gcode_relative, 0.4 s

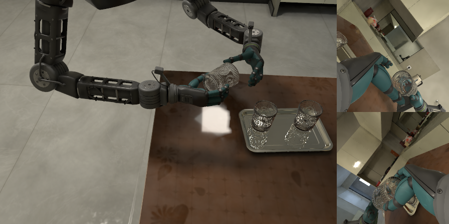R 480 11 972, 4 100 0, 100 -4 1, 67, tips 15 2 125, 21 84 125, 3 82 125, -12 77 122. L 479 121 967, -4 -100 0, -100 4 0, 96, tips 15 12 123, 21 -105 124, 4 -106 125, -13 -106 121. Base. Camera 950 -602 1623, -53 45 -72, 65 76 0

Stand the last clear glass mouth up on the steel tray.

T1 G91 G1 X0.0 Y0.0 Z0.0 A0.0 B0.0 C0.0 S51.6
T2 G91 G1 X-3.4 Y-47.0 Z3.7 A0.0 B0.0 C1.3 S96.0
